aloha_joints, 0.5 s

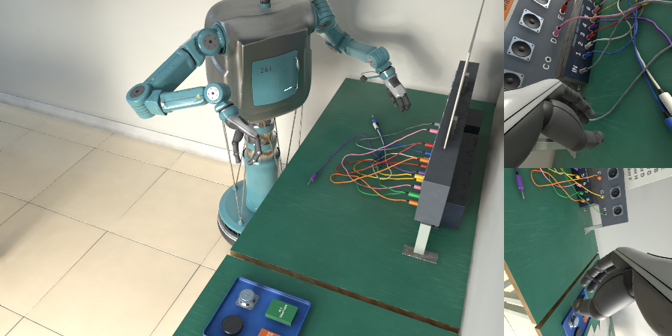R joints 33 66 -24 131 46 -68 -7, 485 -316 227, 38 -37 -85, 69 72 -1, 24, tips 15 27 124, 21 67 125, 4 66 125. L joints -30 37 29 131 26 -63 1, 334 471 88, 3 34 -94, -100 3 -2, 24, tips 15 -27 125, 21 -66 126, 4 -66 125. Torso joints 293. Base. Camera 1545 -815 1114, -70 35 -62, 47 88 -4
[-0.526, 0.647, 0.503, 2.293, 0.449, -1.106, 0.018, 0.25, 0.015, -0.027, 0.125, 0.021, -0.066, 0.126, 0.004, -0.066, 0.125, 0.568, 1.157, -0.422, 2.281, 0.804, -1.185, -0.126, 0.25, 0.015, 0.027, 0.124, 0.021, 0.067, 0.125, 0.004, 0.066, 0.125, 0.293, 0.000, 0.000, 0.000]

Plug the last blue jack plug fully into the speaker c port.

[-0.384, 0.322, 0.396, 2.424, 0.001, -1.460, 0.425, 0.25, 0.015, -0.026, 0.124, 0.021, -0.067, 0.125, 0.004, -0.066, 0.125, 0.568, 1.157, -0.422, 2.281, 0.804, -1.184, -0.126, 0.25, 0.015, 0.027, 0.124, 0.021, 0.067, 0.125, 0.004, 0.066, 0.125, 0.293, 0.000, 0.000, 0.000]
